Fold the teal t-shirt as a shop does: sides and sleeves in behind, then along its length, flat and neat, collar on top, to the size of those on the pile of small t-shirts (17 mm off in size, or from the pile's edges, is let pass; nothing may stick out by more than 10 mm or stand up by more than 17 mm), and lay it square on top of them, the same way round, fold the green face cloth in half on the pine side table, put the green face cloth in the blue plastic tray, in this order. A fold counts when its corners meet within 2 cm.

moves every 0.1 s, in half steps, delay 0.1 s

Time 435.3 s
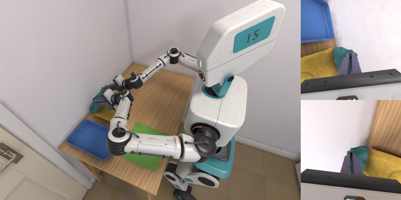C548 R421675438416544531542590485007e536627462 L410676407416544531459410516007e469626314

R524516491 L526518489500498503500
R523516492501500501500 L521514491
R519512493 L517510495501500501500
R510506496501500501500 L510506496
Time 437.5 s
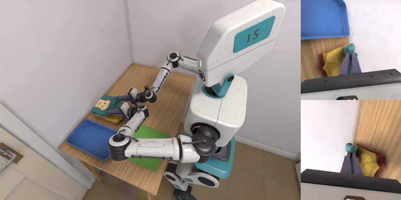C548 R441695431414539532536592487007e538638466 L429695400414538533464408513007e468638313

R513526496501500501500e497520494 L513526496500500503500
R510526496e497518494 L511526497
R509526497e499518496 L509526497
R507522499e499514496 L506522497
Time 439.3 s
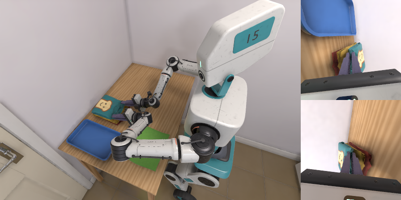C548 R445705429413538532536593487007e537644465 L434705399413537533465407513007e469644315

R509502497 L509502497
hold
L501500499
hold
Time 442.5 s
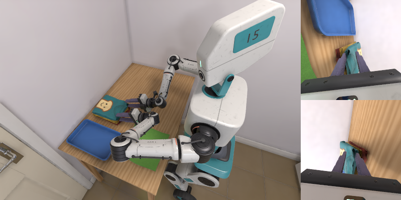C548 R456700425413538532535593487036e539643467 L445700395413537532465407513036e469643314

R533488488e500496500 L533488488
R527492491e500498500 L526492489
R514496495e499498499 L516496493
hold
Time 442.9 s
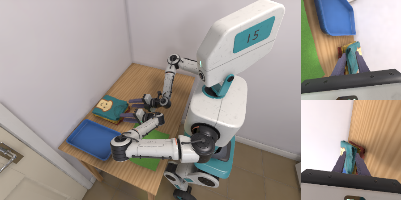C548 R463698423413538532535593487036e539642468 L451698392413537532465407513036e469643315

R501500499
hold
R497498500500500500489 L496498501501500499488
R484486507499500496500 L484486504499500496500
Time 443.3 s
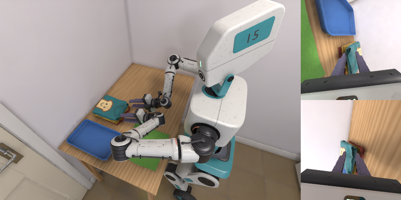C548 R463698423413538532535593487036e539642467 L452698392413537532465407513036e469644315

R470470512496500490476 L470470509496500490476
R459458515495500489500 L459460515496500487500
R453456517495500489488e504478507 L452456516496500487470e498452477
R449460519495500489500e504460504 L449460516496500490500e500454480
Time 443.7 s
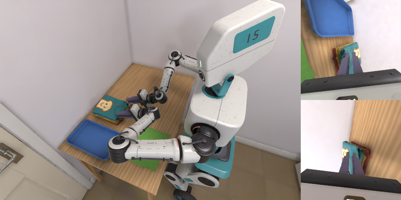C548 R456691425416544531541590485001e540637469 L444691395416544531458410515002e468638311

R449468521496500490500e499454496 L447466517496500490500
R446476521496498490500 L446478519496500490500
R444486523496498490500 L442486520496502490500
R441490526496500490500 L440490521497502489500
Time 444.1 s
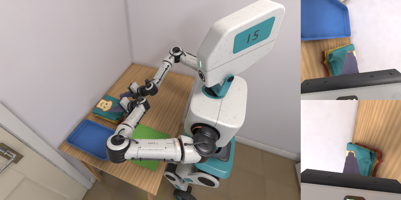C548 R444685430420552530549585482000e540629469 L432685399420552529451415518000e469630309

R439492523496500490500 L439492523497500489500
R439494525496500490500 L439492523496500490500e501486518
R440494524496500490500 L440494524496500490500e501488521
R444496523496500490500 L443498521496500490500e501494524
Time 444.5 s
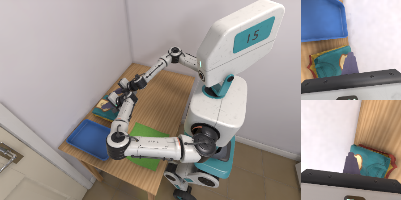C548 R432684435424558528555581479000e538628465 L420684403424559528445419520000e469628311

R449500521496500490500 L449502519496500490500e501500524
R453508520497500491500 L453508517497500491500e501506524
R456516517499498493500 L456516517499502493500e501510527
R459528517499498496500 L457526516499502496500e501516530
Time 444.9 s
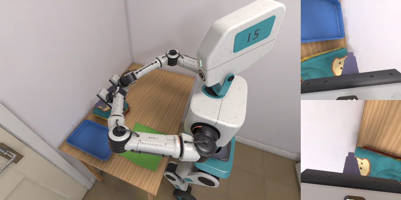C548 R419684440429566526561575477000e533628459 L407684408429566526438425523000e469628317

R461534518499500496500 L460532513499500496500e502518528
R466532513499500496500 L466530513499500496500
R473526509499500496500 L473524509499500496500
R486514505 L486514505
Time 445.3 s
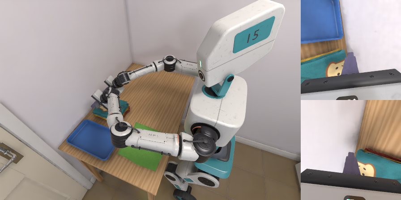C548 R412690443432568525564573476000e528634451 L400690411432568525436427524000e470631323

hold
R501500501500500500500 L500498500500500500500
hold
hold
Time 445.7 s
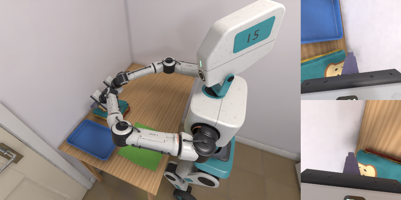C548 R410692444432569525565572476000e527636448 L398692411433570525435428524000e470632325

R500508500 L499506501
R499514501 L499514501
R497522500 L500522500
R497526500 L499526499
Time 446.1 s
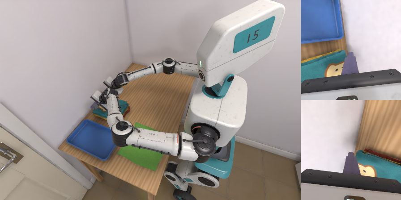C548 R410694445432569525565572476000e527637448 L398694411433569525435428524000e470633325

R499528499 L497530500
R499528501 L497530500
R499530501 L499530501
R499526499 L499528501
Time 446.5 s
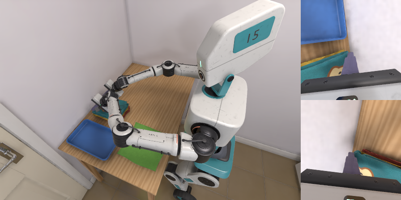C548 R410700445433569525565572476000e527640446 L397700411433570525435428524000e470637326

R499522499 L499522501
R499516501 L500516500
R500510503
L500504500
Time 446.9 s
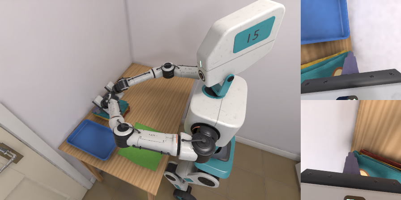C548 R409704445432569525565572476000e527643445 L397704412433569525435428524000e470639327

L500502500
hold
hold
R500506500 L500504500
R500508500 L500506500
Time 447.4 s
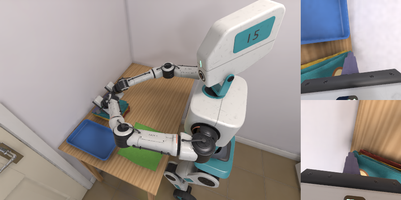C548 R409705445432569525565572476000e527643445 L397705412433569525435428524000e470640327

L500506500
R500506500
hold
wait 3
R501490499 L500490500
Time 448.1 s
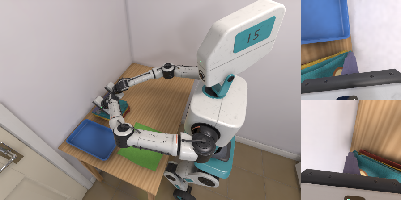C548 R409705445432569525565572476000e527644445 L397705412432569525435428524000e470640327

R501474499 L501472499
R501458499 L501456499e497470494
R501450499 L501452499
R503454500 L501454499
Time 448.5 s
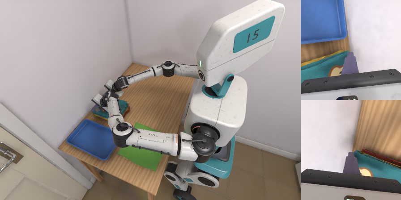C548 R410698444432569525565572476000e527641446 L397698411432569525435428524000e470637326

R501464499e500472506 L503464500
R500478500e500480500 L500478500
hold
hold
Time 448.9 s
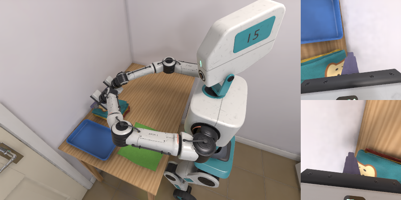C548 R410692444432569525565572476000e527635448 L398692411433570525435428524000e470633325

hold
hold
hold
R513506496500500497500 L511506497499500499500
R523512492497500494500 L523512492497500494500
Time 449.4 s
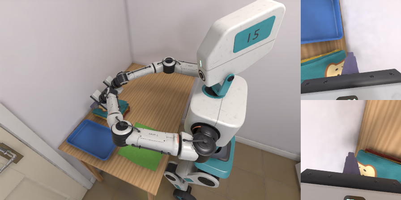C548 R410692444432569525565572476000e527635448 L398692411433569525435428524000e470633325

R526514492497500494500 L527514491499500493500
R524518493497500494500 L524518493497500494500
R518522496 L519524493
R511528495 L511528495499500499500
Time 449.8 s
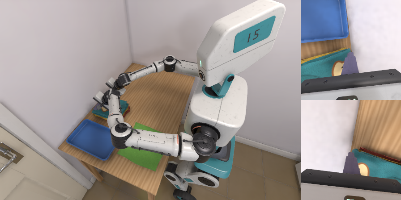C548 R416696443435573524568569475000e529635451 L403696410436573524432431525000e469633323

R507532496 L506532494
R506534497 L506534497
R504530499 L504530499
R504524499 L504524499
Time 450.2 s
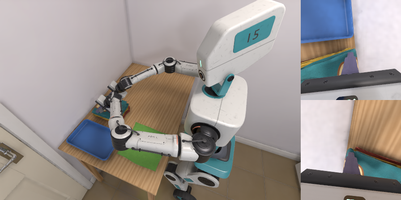C548 R417702442436573524568569475000e529638452 L405702409436573524432432526000e469636323

R503516500 L503514500
R500508500
L500504500
hold
L500504500
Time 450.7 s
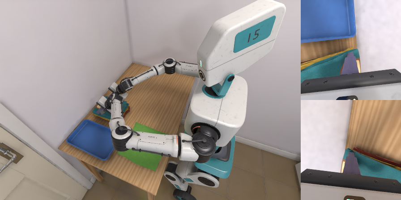C548 R417705442435573524568569475000e529640452 L405705409436573524432431526000e469638323

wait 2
R500502500 L500500500
R500490500 L500490500e500486497
R500478500 L499476499
R500466500 L497464500
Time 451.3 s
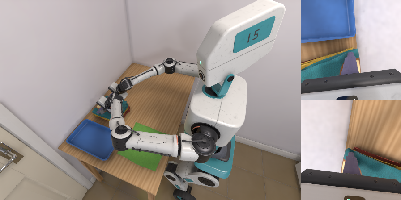C548 R418704442436573524568569475000e529640452 L406704409436573524432432526000e469637323

R503462500500500497500 L500460500
R511470495497500494500 L513468496499500496500
R524480491497500491500e504476510 L524482491496500490500e499490496
R533490488496500490500e507478513 L531490489497500489500e499484490
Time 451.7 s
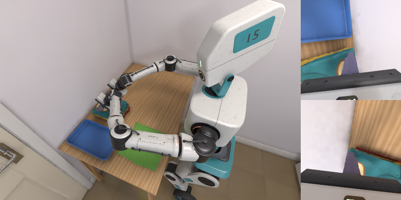C548 R419697441438575523570566474000e530636454 L407697408438575523430434526000e469633321

R533496488496500490500 L533496488496500490500
R524508491 L524506491497500494500
R511518495 L513518496
R507530499 L507530496
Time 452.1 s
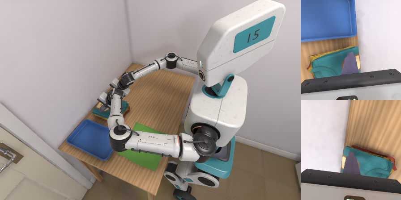C548 R425697439442578522573562473000e531633456 L413697406442578522426438527000e469630319

R506536497499500499500 L507536499
R506534497 L504534499
R503526497 L504526499
R501516499 L501516499
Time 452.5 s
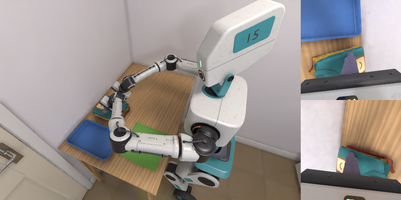C548 R426704438442579521574562473000e532636457 L414704405442579522426438527000e469634319

R503510500 L501508499
L500504500
L500504500
hold
